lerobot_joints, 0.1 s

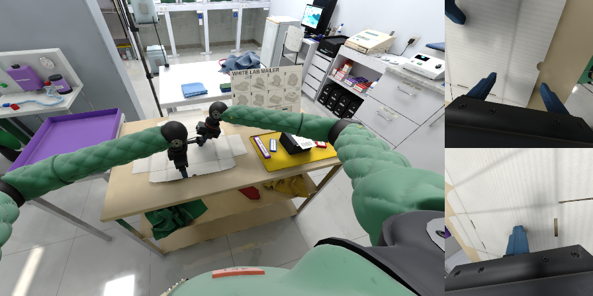R joints 62 41 -76 104 -98 66 -122, 736 -55 835, 1 47 -89, -1 -89 -47, 0. L joints 63 36 -79 124 61 -97 -7, 589 39 868, 12 0 -99, -99 1 -12, 90. Torso joints 685. Base. Head -14 47. Camera 136 -20 1444, 66 -16 -74, -24 -97 0
{"right_j1.pos": 61.5, "right_j2.pos": 41.0, "right_j3.pos": -76.0, "right_j4.pos": 104.5, "right_j5.pos": -98.3, "right_j6.pos": 65.7, "right_j7.pos": -121.7, "right_grip.pos": 0, "left_j1.pos": 62.5, "left_j2.pos": 36.0, "left_j3.pos": -79.4, "left_j4.pos": 124.4, "left_j5.pos": 61.1, "left_j6.pos": -96.7, "left_j7.pos": -6.6, "left_grip.pos": 82, "t1.pos": 685.1, "forward.pos": 0.0, "left.pos": 0.0, "turn_left.pos": 0.0, "pan.pos": -13.9, "tilt.pos": 47.0}

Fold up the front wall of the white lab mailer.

{"right_j1.pos": 60.9, "right_j2.pos": 40.5, "right_j3.pos": -76.7, "right_j4.pos": 103.8, "right_j5.pos": -99.0, "right_j6.pos": 65.5, "right_j7.pos": -121.8, "right_grip.pos": 0, "left_j1.pos": 61.1, "left_j2.pos": 36.2, "left_j3.pos": -80.8, "left_j4.pos": 123.9, "left_j5.pos": 57.2, "left_j6.pos": -94.7, "left_j7.pos": -7.0, "left_grip.pos": 82, "t1.pos": 684.0, "forward.pos": -0.1, "left.pos": 0.1, "turn_left.pos": 0.0, "pan.pos": -13.9, "tilt.pos": 47.0}
